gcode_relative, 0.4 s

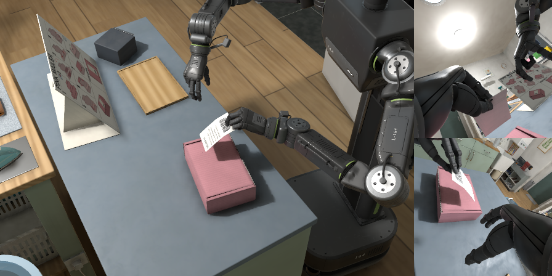R 535 -122 1031, -11 5 -99, 70 71 -4, 62, tips 13 2 106, 19 76 106, 5 76 105, -8 34 55, -18 33 50. L 514 49 1044, 71 -50 -50, -47 20 -86, 0, tips 12 -27 105, 20 -37 104, 5 -35 103, -8 -36 47, -19 -35 43. Base. Camera 848 982 2089, -18 -64 -75, -94 33 -5

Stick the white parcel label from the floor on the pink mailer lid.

T1 G91 G1 X41.7 Y85.6 Z-25.6 A-0.2 B-0.1 C2.9 S33.0
T1 M100 (thumb) 0.2 11.8 0.6
T1 M100 (index) -0.1 -15.3 0.1
T1 M100 (middle) 0.0 -15.8 0.3
T2 G91 G1 X16.9 Y23.0 Z-23.3 A-0.5 B-1.3 C2.7 S0.0
